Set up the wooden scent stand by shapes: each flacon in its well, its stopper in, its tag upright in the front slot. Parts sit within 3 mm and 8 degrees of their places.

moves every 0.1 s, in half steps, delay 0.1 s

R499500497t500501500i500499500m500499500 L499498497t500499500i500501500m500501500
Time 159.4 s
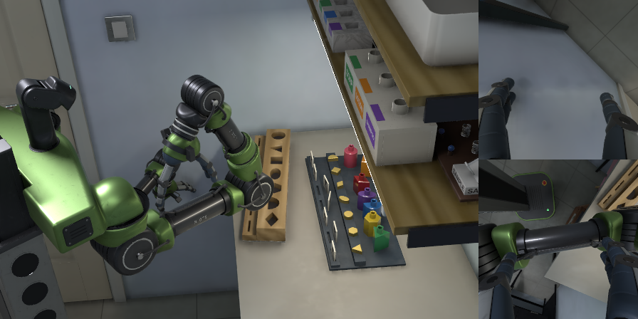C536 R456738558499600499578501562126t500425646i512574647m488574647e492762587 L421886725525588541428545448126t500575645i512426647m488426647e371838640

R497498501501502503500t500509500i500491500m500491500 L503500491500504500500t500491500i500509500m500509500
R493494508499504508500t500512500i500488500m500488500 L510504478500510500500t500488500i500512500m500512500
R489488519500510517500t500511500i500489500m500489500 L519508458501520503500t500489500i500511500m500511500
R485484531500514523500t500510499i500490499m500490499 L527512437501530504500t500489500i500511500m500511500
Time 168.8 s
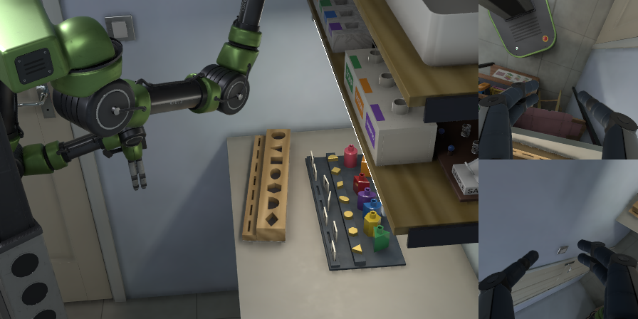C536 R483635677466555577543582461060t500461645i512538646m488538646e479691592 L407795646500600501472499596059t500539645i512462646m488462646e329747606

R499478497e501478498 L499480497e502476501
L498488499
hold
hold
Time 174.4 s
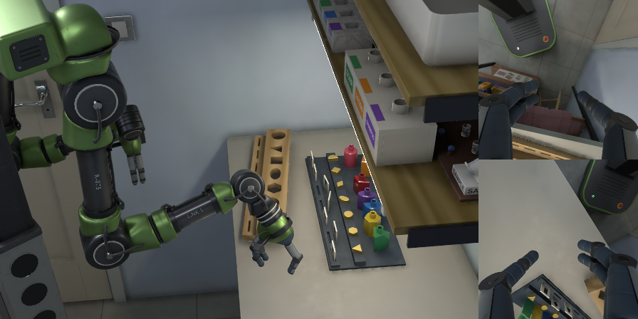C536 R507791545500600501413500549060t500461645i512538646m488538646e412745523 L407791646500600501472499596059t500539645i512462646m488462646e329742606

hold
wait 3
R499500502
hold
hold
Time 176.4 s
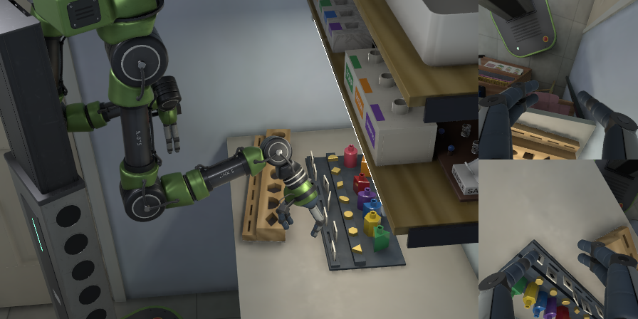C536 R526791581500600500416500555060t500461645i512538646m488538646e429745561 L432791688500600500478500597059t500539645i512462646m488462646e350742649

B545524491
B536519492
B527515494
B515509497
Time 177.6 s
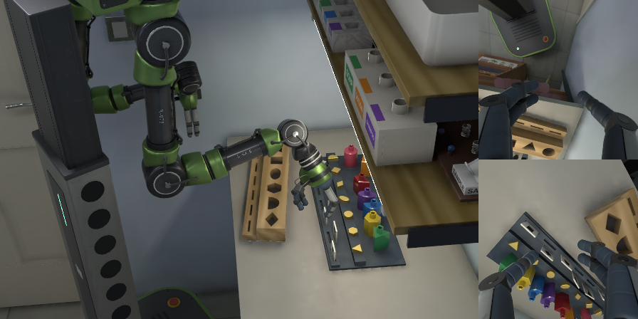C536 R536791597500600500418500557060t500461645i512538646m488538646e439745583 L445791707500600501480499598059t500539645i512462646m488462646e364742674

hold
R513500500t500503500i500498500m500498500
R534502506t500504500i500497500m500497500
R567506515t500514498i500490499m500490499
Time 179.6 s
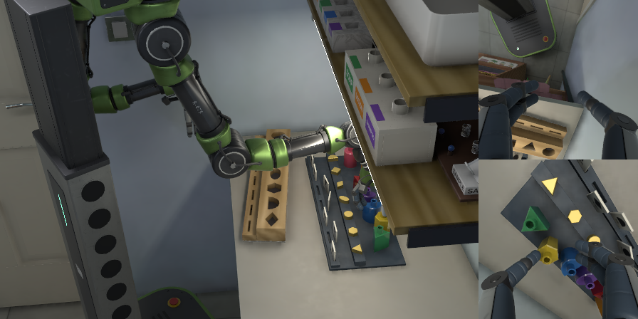C536 R578801606500600500415500553052t500465645i512534646m488534646e480740594 L445791707500600501480499598059t500539645i512462646m488462646e364742674

R515498499501472498500
R518498498501464498500
R519498500501460498500
R521498501500458500500
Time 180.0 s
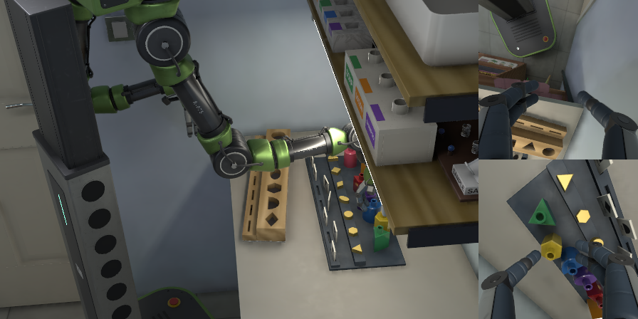C536 R581801606500600500408500538052t500465645i512534646m488534646e481739593 L445791707500600501480499598059t500539645i512462646m488462646e364742674

R519498500500460500500
R517496500500466500500
R515498501501474498500
R511498500501480498500
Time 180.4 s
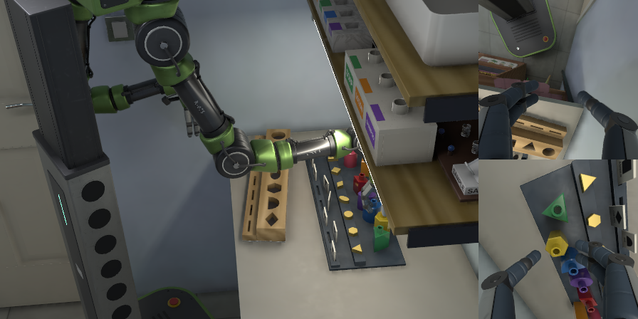C536 R584801606500600500401500517052t500465645i512534646m488534646e483739593 L445791707500600501480499598059t500539645i512462646m488462646e364742674

R506498500500486500500
hold
R500498500
hold
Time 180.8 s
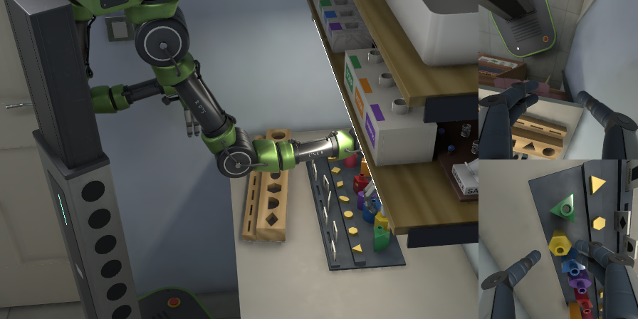C536 R586801606500600500400500509052t500465645i512534646m488534646e484738592 L445791707500600501480499598059t500539645i512462646m488462646e364742674

hold
R499510502
R499524502
R499538504500498500500
R499544502
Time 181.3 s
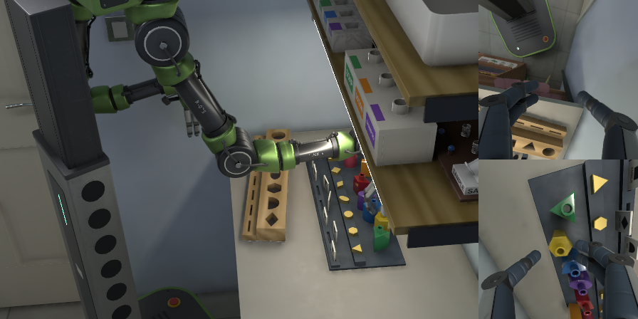C536 R586802606500600500400500509052t500465645i512534646m488534646e484738592 L445791707500600501480499598059t500539645i512462646m488462646e364742674

R497538501
R497528501
R497516501
hold
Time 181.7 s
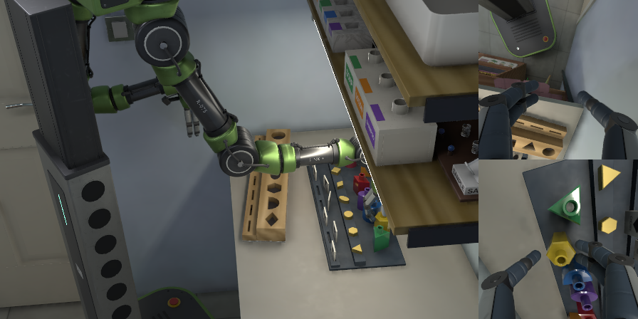C536 R586809607500600500400500508052t500465645i512534646m488534646e485737593 L445791707500600501480499598059t500539645i512462646m488462646e364742674

hold
hold
Rt500504500i500496500m500496500
Rt500505500i500495500m500495500
hold
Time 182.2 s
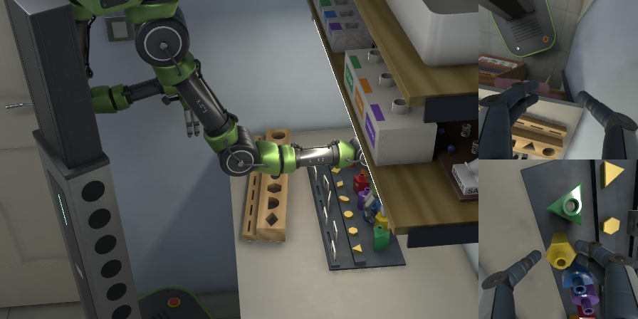C536 R586810607500600500400500508049t500466645i512533647m488533647e485737593 L445791707500600501480499598059t500539645i512462646m488462646e364742674

Rt500505500i500495500m500495500
Rt500505500i500495500m500495500
Rt500505500i500495500m500495500
Rt500499500i500495500m500499500
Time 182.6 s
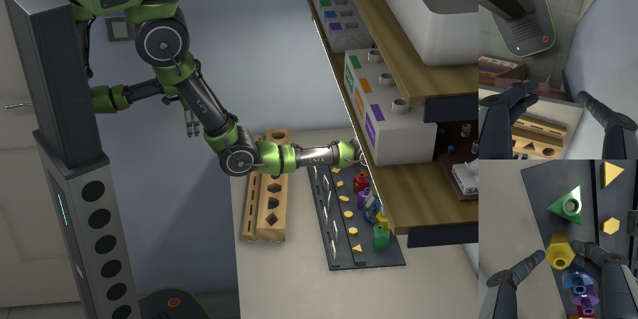C536 R586810607500600500400500508039t500471646i512527647m488528647e485737593 L445791707500600501480499598059t500539645i512462646m488462646e364742674

Rt500505499i500497499m500497499
Rt500510497i500493498m500493498
Rt500514496i500492497m500491497
Rt500510497i500494498m500493498
Rt500510498i500493499m500492499
hold
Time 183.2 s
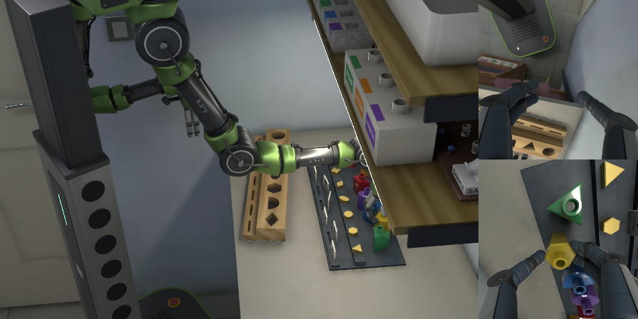C536 R586810607500600500400500508037t500473645i512526646m488527646e485737593 L445791707500600501480499598059t500539645i512462646m488462646e364742674

Ri500492498m500492498
hold
Rm500491498
R498498499t500511497i500492498
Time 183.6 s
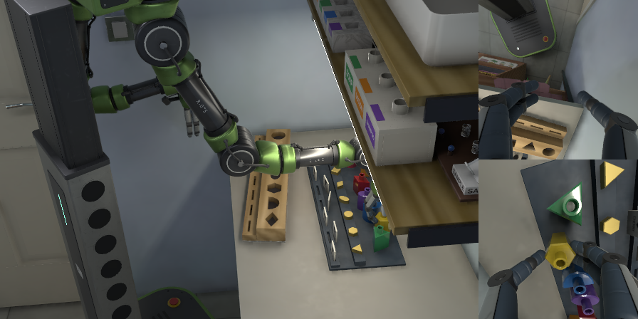C536 R586810607500600500400500508037t500473645i512526646m488527647e485737593 L445791707500600501480499598059t500539645i512462646m488462646e364742674

R498490499
R496474499
R494450500501496498500
R489424500500494500500
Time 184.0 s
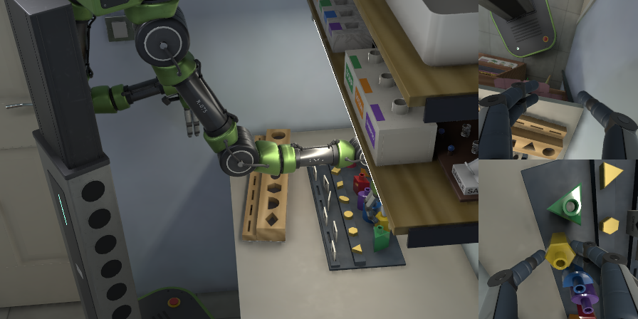C536 R586809607500600500400500508036t500473645i512526646m488527647e485738593 L445791707500600501480499598059t500539645i512462646m488462646e364742674

R476412502500490500500t500512497i500491498m500490498
R456414503498488499500t500513496i500490497m500489497
R431436509500486500500t500514496i500489497
R412460515500486500500
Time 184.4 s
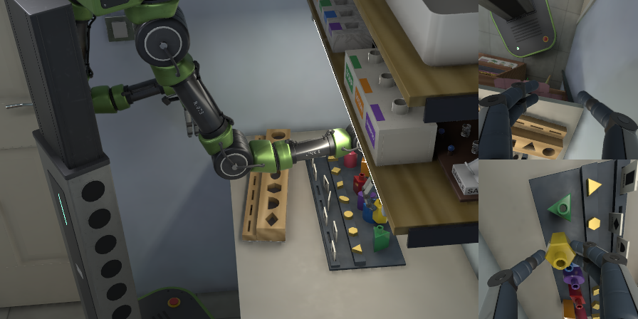C536 R583797607500600500400500503036t500473645i512526646m488527647e480739592 L445791707500600501480499598059t500539645i512462646m488462646e364742674

R394482528499484502500
R385494542499480502500
R382498556499478502500
R382498564499478502500
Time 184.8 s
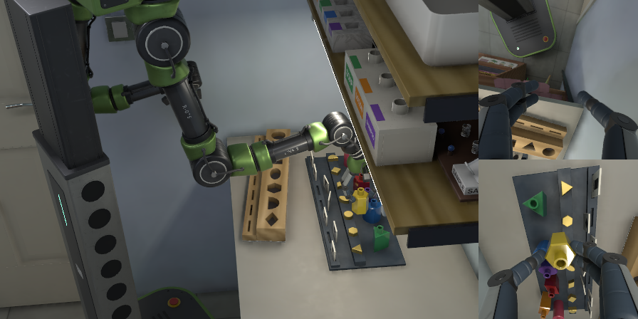C536 R567792611500600500400500494036t500473645i512526646m488527647e466744590 L445791707500600501480499598059t500539645i512462646m488462646e364742674

R383498571499478502500
R384498573502478501500
R386498574502478501500
R387498572501478503500
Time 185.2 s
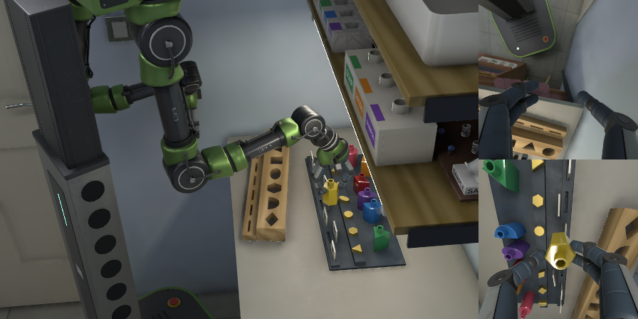C536 R547792623500600499402500481036t500473645i512526646m488527647e451745587 L445791707500600501480499598059t500539645i512462646m488462646e364742674

R386498574501478503500
R386498574499480502500
R391500572501482503500
R397502567502484501500
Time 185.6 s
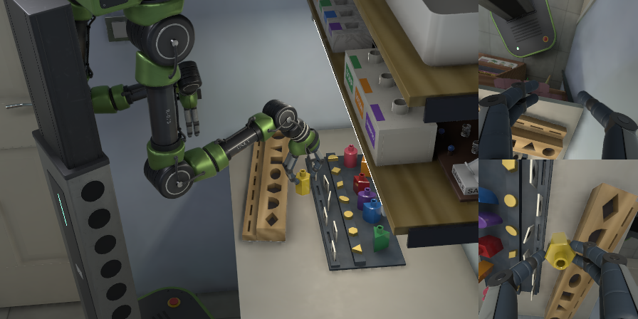C536 R529792635499600499405499469036t500473645i512526646m488527647e442745581 L445791707500600501480499598059t500539645i512462646m488462646e364742674

R409510557502486501500
R426516548502490501500
R448522532
R472524518499496502500
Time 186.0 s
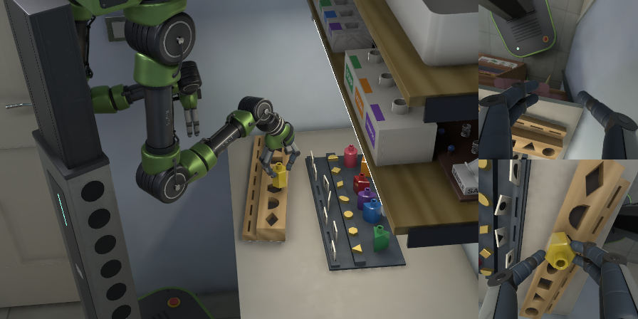C536 R513793645500600499408499461036t500473645i512526646m488527647e439744576 L445791707500600501480499598059t500539645i512462646m488462646e364742674

R487520506
R497512501
R498504499502500501500
hold
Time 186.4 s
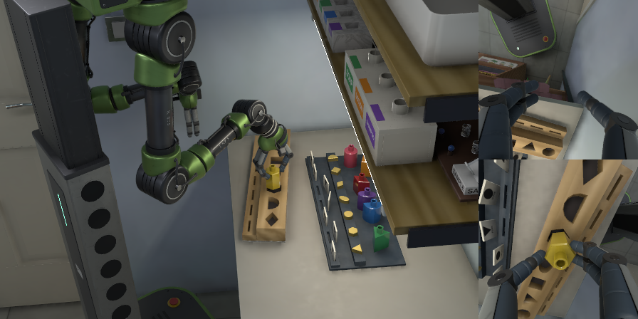C536 R509797648499600498409498459036t500473645i512526646m488527647e439744575 L445791707500600501480499598059t500539645i512462646m488462646e364742674

hold
hold
R501500498
R503504497
R504508495
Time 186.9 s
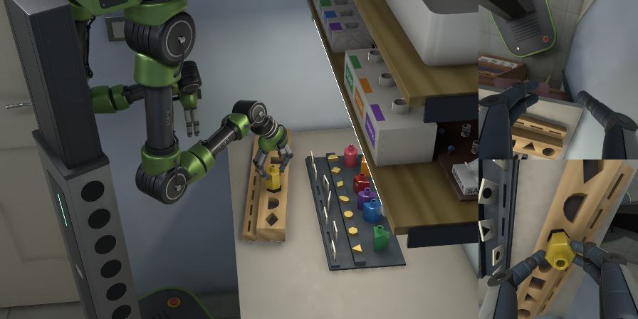C536 R510797648499600499409499459036t500473645i512526646m488527647e439744575 L445791707500600501480499598059t500539645i512462646m488462646e364742674

R503510497
R501510498
R498512499
R498512499
